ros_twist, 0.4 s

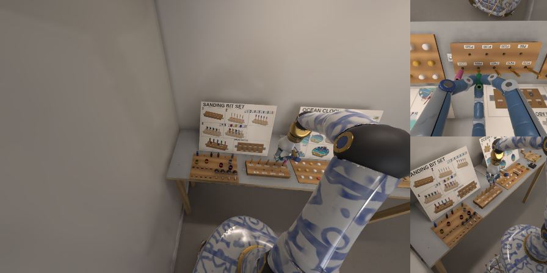R 543 -35 948, 1 2 -100, 25 97 2, 8, tips 0 -11 146, 11 6 146, -11 7 146. Base. Camera 15 180 1541, 64 25 -72, 36 -93 0

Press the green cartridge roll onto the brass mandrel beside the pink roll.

twist: {linear: {x: 0.001, y: -0.003, z: -0.025}, angular: {x: 0.00, y: 0.00, z: 0.00}}
gripper: {position: 0.000}
thumb: {thumb_x: 0.000, thumb_y: 0.000, thumb_z: 0.000}
index: {index_x: 0.000, index_y: 0.000, index_z: 0.000}
middle: {middle_x: 0.000, middle_y: 0.000, middle_z: 0.000}
cmd_vel: {linear: {x: 0.000, y: 0.000}, angular: {z: 0.000}}
